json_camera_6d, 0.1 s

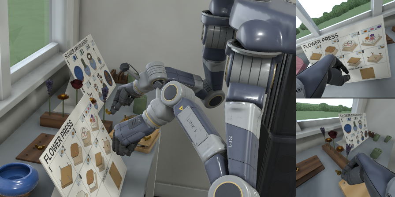R -128 41 1467, -54 83 15, -30 -35 89, 0, tips 15 38 125, 17 51 125, 7 45 63, -10 43 56, -22 42 51. L -65 149 1113, -13 80 59, 98 1 20, 0, tips 14 -38 125, 16 -55 126, 6 -43 74, -10 -40 66, -22 -39 60. Base. Camera 730, 9 -93 -37
{"right": {"position": [-0.128, 0.041, 1.467], "rotation": [-0.790, -0.430, -0.437, -0.298, -0.354, 0.886], "gripper": 0.000, "thumb": [0.015, 0.038, 0.125], "index": [0.017, 0.051, 0.125], "middle": [0.007, 0.045, 0.063], "ring": [-0.010, 0.043, 0.056], "little": [-0.022, 0.042, 0.051]}, "left": {"position": [-0.065, 0.149, 1.113], "rotation": [-0.156, -0.604, 0.781, 0.979, 0.010, 0.204], "gripper": 0.000, "thumb": [0.014, -0.038, 0.125], "index": [0.016, -0.055, 0.126], "middle": [0.006, -0.043, 0.074], "ring": [-0.010, -0.040, 0.066], "little": [-0.022, -0.039, 0.060]}, "base": [0.000, 0.000, 0.000]}

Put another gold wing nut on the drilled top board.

{"right": {"position": [-0.111, 0.065, 1.488], "rotation": [-0.783, -0.370, -0.501, -0.388, -0.340, 0.857], "gripper": 0.000, "thumb": [0.019, 0.049, 0.121], "index": [0.019, 0.041, 0.122], "middle": [0.007, 0.045, 0.063], "ring": [-0.011, 0.042, 0.056], "little": [-0.021, 0.041, 0.052]}, "left": {"position": [-0.065, 0.149, 1.113], "rotation": [-0.156, -0.604, 0.781, 0.979, 0.011, 0.204], "gripper": 0.000, "thumb": [0.015, -0.038, 0.125], "index": [0.015, -0.055, 0.126], "middle": [0.006, -0.043, 0.074], "ring": [-0.010, -0.040, 0.066], "little": [-0.021, -0.039, 0.060]}, "base": [0.000, 0.000, 0.000]}
